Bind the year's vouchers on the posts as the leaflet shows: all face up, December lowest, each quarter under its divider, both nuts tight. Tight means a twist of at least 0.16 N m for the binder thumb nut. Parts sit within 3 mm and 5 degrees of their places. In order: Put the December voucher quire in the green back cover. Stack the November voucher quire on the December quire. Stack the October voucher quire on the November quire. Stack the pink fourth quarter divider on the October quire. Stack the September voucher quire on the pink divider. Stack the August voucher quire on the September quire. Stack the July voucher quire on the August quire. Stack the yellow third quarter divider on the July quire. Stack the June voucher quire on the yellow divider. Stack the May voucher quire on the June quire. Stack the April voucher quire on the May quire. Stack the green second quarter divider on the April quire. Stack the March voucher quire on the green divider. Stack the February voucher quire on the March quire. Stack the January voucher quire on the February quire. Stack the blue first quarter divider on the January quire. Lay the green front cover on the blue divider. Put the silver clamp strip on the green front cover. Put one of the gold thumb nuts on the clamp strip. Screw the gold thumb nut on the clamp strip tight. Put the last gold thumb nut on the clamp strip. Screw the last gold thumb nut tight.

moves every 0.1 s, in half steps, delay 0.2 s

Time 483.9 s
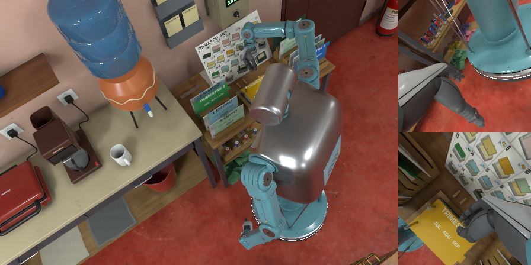C559 R509859549540568439453573550013t516535622i521564626m504561627e569799545 L486976351501599486508486401096t515512623i521394624m504394625e514861336

R532426517527498512500t499496501
R538442523528492518500
R538458525526488520500
R538468525524486520500
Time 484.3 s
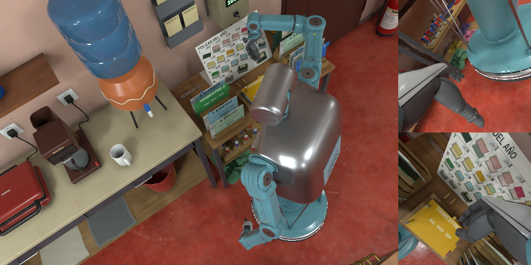C559 R514842552534581452450559564018t515530624i521564626m504561627e579794543 L486976351501599486508486401096t515512623i521394624m504394625e514861336

R539470527524486522500
R539472527524486522500
R538474525524486520500
R532480521520488516500
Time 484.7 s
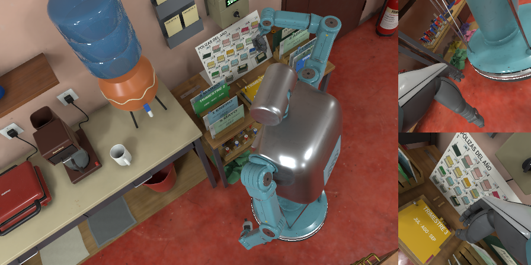C559 R522835558524593472436537567018t514529624i521564626m504561627e594792538 L486976351501599486508486401096t515512623i521394624m504394625e514861336

R521486514513492513500
R511492509507496505500
hold
R500500500500500500500
